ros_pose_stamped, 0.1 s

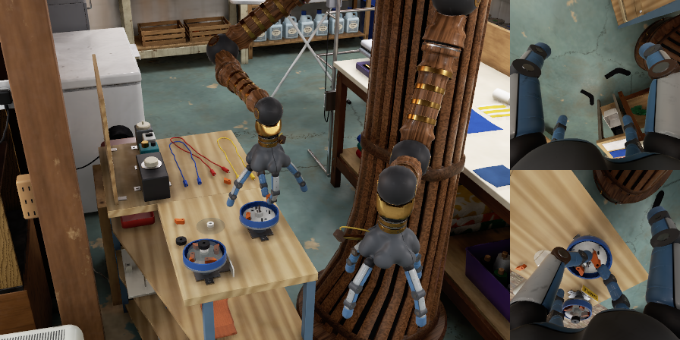R 497 -25 118, 0 -1 -100, 26 97 0, 22, tips 0 -21 179, 121 0 175, 0 21 178, -121 0 174. L 586 543 178, 0 0 -100, 0 -100 0, 195, tips 0 110 179, 110 0 179, 0 -110 179, -110 0 179. Base. Camera 1429 1243 1089, -50 -72 -49, -82 58 -1
right_pose: {position: {x: 0.4966, y: -0.0255, z: 0.1177}, orientation: {x: 0.129, y: 0.992, z: -0.003, w: 0.001}}
right_gripper: {position: 0.0223}
right_thumb: {thumb_x: 0.0000, thumb_y: -0.0206, thumb_z: 0.1790}
right_index: {index_x: 0.1213, index_y: 0.0003, index_z: 0.1747}
right_middle: {middle_x: -0.0004, middle_y: 0.0214, middle_z: 0.1784}
right_ring: {ring_x: -0.1209, ring_y: -0.0001, ring_z: 0.1744}
left_pose: {position: {x: 0.5857, y: 0.5426, z: 0.1776}, orientation: {x: 1.000, y: 0.000, z: -0.001, w: 0.001}}
left_gripper: {position: 0.1954}
left_thumb: {thumb_x: 0.0000, thumb_y: 0.1097, thumb_z: 0.1788}
left_index: {index_x: 0.1098, index_y: 0.0000, index_z: 0.1788}
left_middle: {middle_x: 0.0000, middle_y: -0.1098, middle_z: 0.1788}
left_ring: {ring_x: -0.1098, ring_y: 0.0000, ring_z: 0.1788}
base: {forward: 0.0000, left: 0.0000, turn_left: 0.000}

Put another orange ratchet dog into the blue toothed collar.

right_pose: {position: {x: 0.4938, y: -0.0211, z: 0.1000}, orientation: {x: 0.132, y: 0.991, z: -0.002, w: 0.000}}
right_gripper: {position: 0.0072}
right_thumb: {thumb_x: 0.0000, thumb_y: -0.0157, thumb_z: 0.1764}
right_index: {index_x: 0.1212, index_y: 0.0003, index_z: 0.1748}
right_middle: {middle_x: -0.0002, middle_y: 0.0139, middle_z: 0.1757}
right_ring: {ring_x: -0.1206, ring_y: -0.0001, ring_z: 0.1746}
left_pose: {position: {x: 0.5858, y: 0.5424, z: 0.1778}, orientation: {x: 1.000, y: 0.000, z: -0.001, w: 0.001}}
base: {forward: -0.0001, left: 0.0000, turn_left: 0.000}
